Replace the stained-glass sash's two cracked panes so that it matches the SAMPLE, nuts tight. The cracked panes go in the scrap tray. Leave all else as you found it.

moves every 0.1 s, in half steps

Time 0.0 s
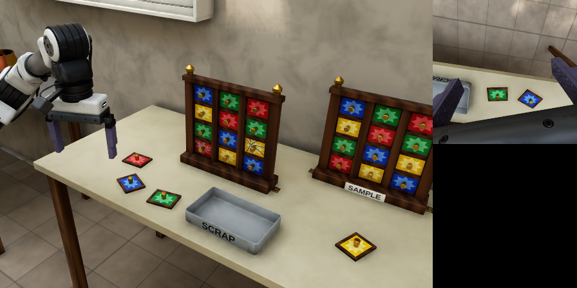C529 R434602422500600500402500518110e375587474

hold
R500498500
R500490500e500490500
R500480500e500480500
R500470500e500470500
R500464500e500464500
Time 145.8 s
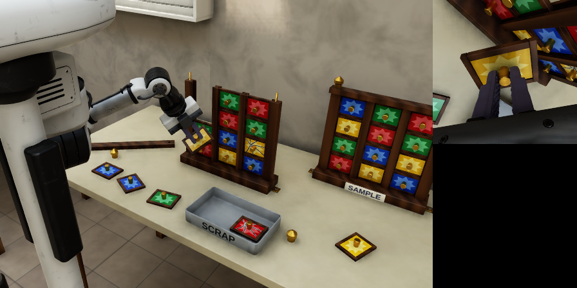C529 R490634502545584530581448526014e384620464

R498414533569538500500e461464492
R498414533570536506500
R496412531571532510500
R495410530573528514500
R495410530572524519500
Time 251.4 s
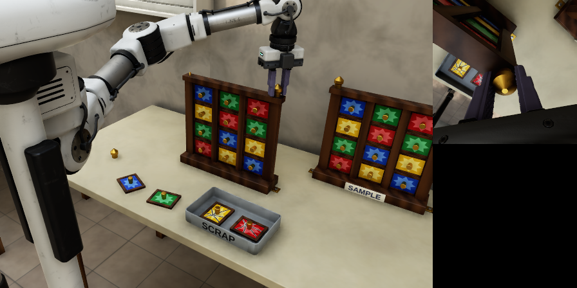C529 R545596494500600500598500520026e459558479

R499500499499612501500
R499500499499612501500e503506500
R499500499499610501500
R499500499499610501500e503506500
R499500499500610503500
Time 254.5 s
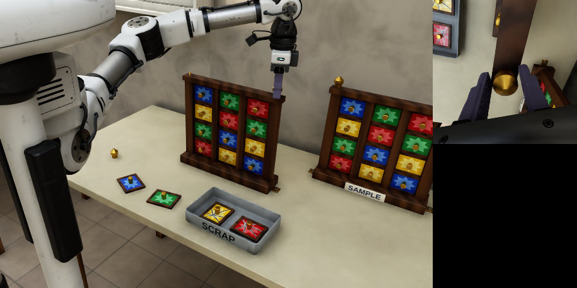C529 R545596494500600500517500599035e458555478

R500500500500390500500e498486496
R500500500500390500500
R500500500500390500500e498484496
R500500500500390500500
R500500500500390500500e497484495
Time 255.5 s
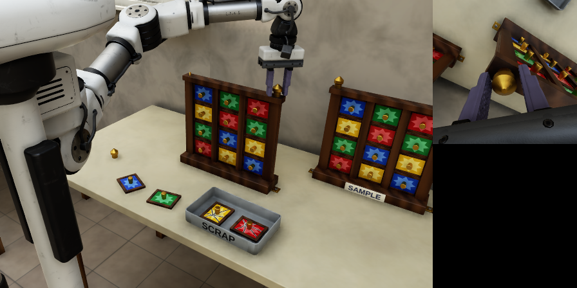C529 R545596494500600500402500481035e458548476

hold
R500500500500500500465
hold
hold
hold
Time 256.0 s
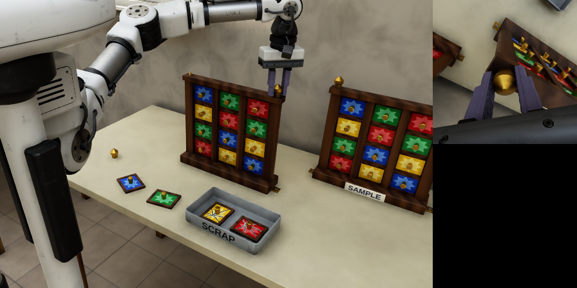C529 R545596494500600500402500479026e458548476

hold
hold
R499500499500508500500
R499500499500546500500e499502501
R499500499500588500500
R499500499500608500500e499516507
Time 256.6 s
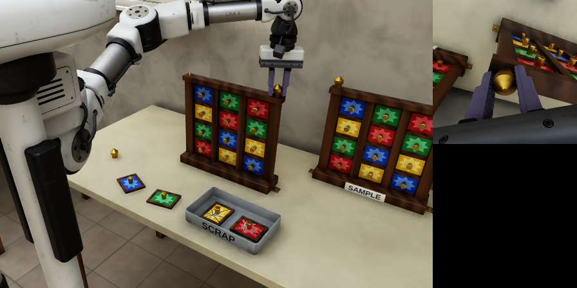C529 R545596494500600500400500502026e458549476

R499500499500612500500
R499500499500612500500e500514506
R499500499500612500500
R499500499500612500500e502512504
R499500499500612500500
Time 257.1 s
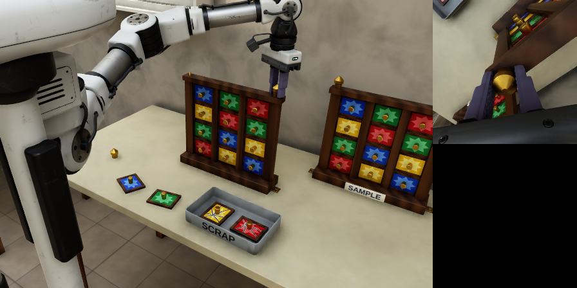C529 R545596494500600500461500592026e458553478

R499500499499610501500e503512503
R499500499499610501500
R499500499500612500500e502512504
R499500499500612500500
R499500499499610501500e501510501
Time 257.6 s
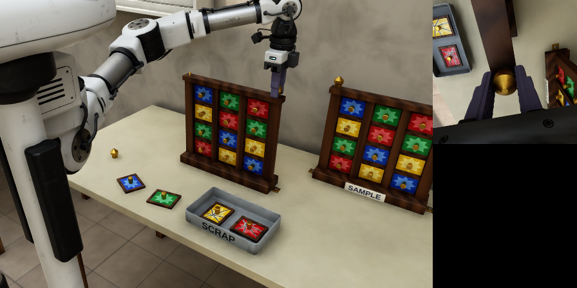C529 R545596494500600500560500580026e458557479

R499500499499610501500
R499500499499610501500e501508501
R499500499499610501500
R499500499499610501500e503506500
R499500499499612501500
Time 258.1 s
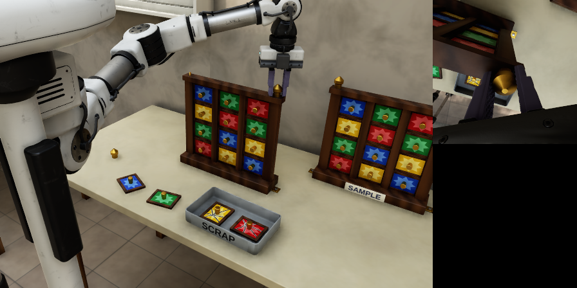C529 R545596494500600500599500489026e459559479

R499500499499612501500e503508500
R499500499500610500500
R499500499500610500500e501506501
R500500500500606500500
R500500500500568500500
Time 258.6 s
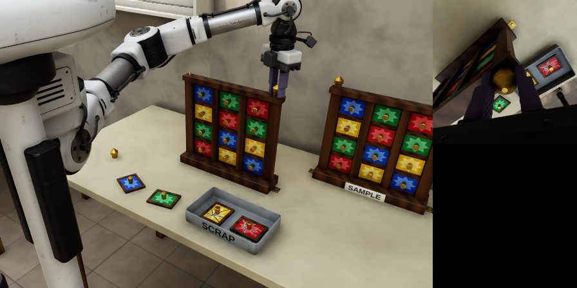C529 R545596494500600500551500414027e460561480

R500502500500526500500
hold
hold
R500500500500502500521
hold
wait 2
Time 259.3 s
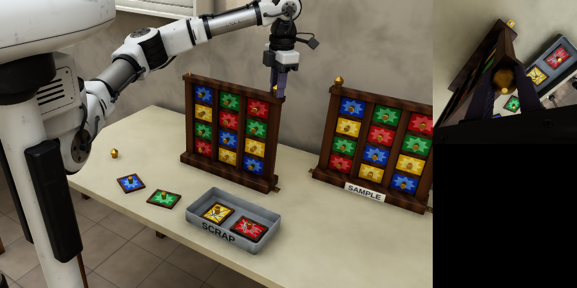C529 R545596494500600500533500406031e460562480

hold
hold
hold
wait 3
R500488500
R500472500
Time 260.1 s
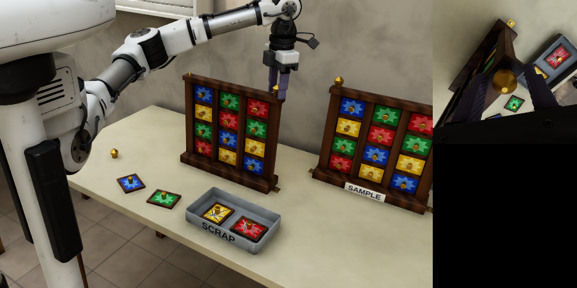C529 R545595494500600500533500406047e460561480

R494454500500498500500e504470493
R486448501500494500500
R463468505500488500500
R441496509500478500500e440494516
R416520516500456500500e406484518
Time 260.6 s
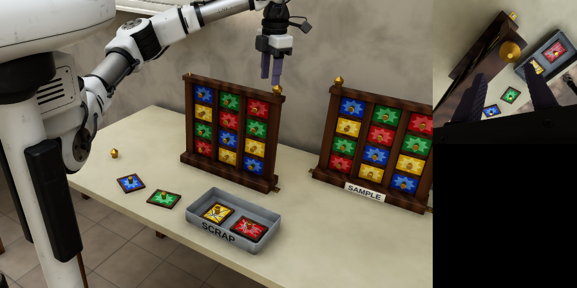C529 R538587495500600500542500409047e453556480

R396532517500432500500e385488518
R385536518499414501500e379498512
R383540516499406501500e383504505
R383540516500404500500e381506495
R385540518500402500500e383506487
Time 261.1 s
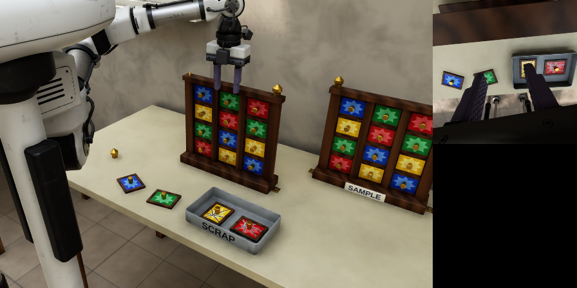C529 R507596500500600501594500465047e420555483

R385540520499402501500e390504479
R386544522499402501500e395504473
R389548524500404500500e400506467
R394552528500404500500e410510465
R396556533500402500500e419528468
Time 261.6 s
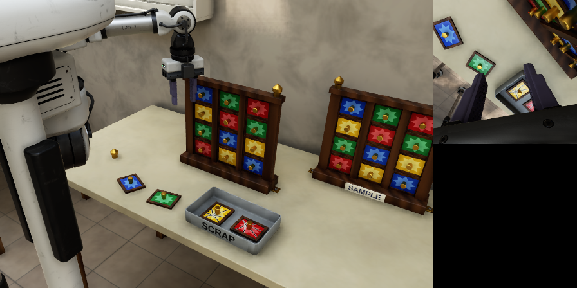C529 R480608506500600500589500546047e392557475

R399560535500402500500e429532468
R404566538499404501500e436526467
R407568540499404501500e449520470
R409570545500402500500e453524471
R412572544501402501500e460526475
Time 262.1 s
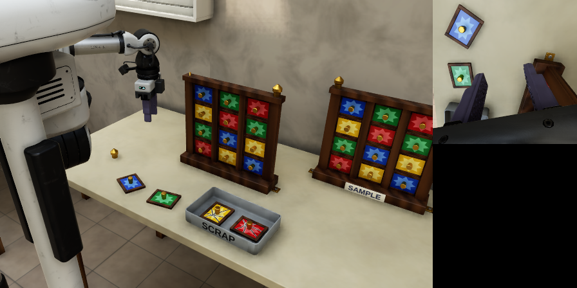C529 R450627517501600500507500600047e375565466

R413574546501404501500e468528479
R413572546500406500500e474526482
R410574546500412500500
R410572546501424501500
R420566541501448501500
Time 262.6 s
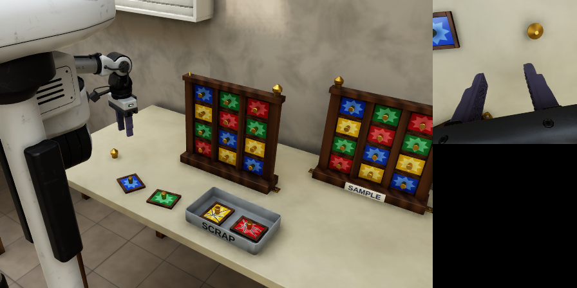C529 R428646528500600500435501576047e368574462

R434556535500472500500e494530497
R452540524500488500500e496516496
R470524516
R488510508
R497502503
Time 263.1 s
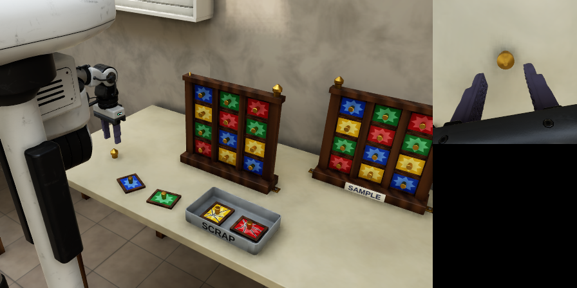C529 R414657536500600500421501561047e367579461

hold
hold
R500510500
R500522500
R501542501
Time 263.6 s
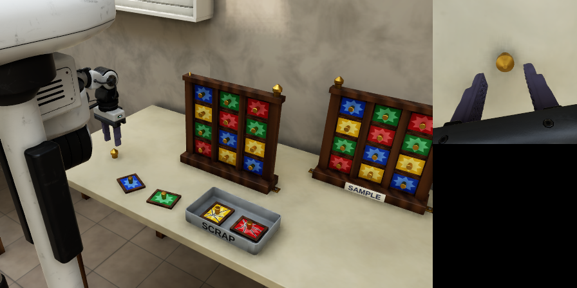C529 R414660536500600500421500562047e367581461

R501556501
R500552500
R500540500e506516505
R500530500
R500522500
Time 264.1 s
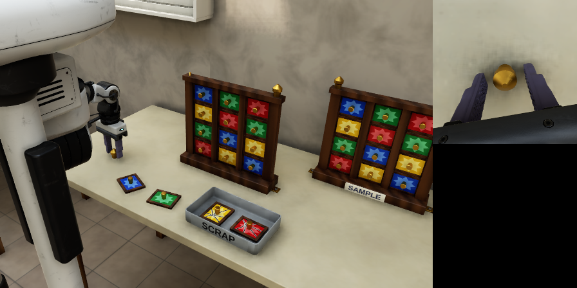C529 R414672536500600500421500562047e369587462

R500512500
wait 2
R500500500500500500460
R500500500500500500460
R500500500500500500460
hold
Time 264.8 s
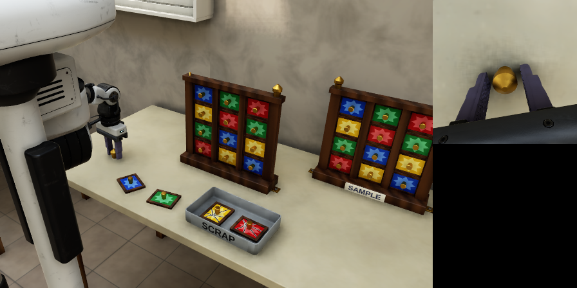C529 R414673536500600500421500562032e369588463

R500500500500500500461
hold
hold
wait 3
R500486500
R501468499500498500500
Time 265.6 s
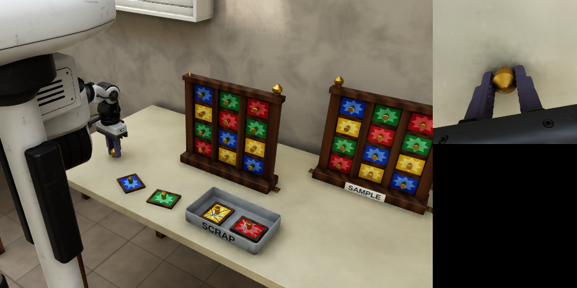C529 R414671536500600500421500562026e369588462

R510444498500494500500
R523422499500486500500e500456503
R544410496500460500500e509446508
R565408491500434500500e518444513
R573410490499416501500e525446517
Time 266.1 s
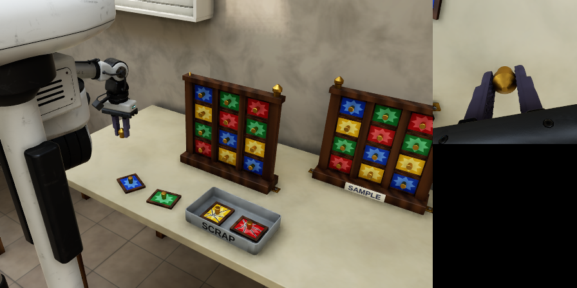C529 R423652535500600501407500536026e370576464

R573408490499406501500e529446518
R573408490500402500500e534448519
R573410490500402500500e538446518
R573408490500402500500e543440517
R575408492500402500500e546440514
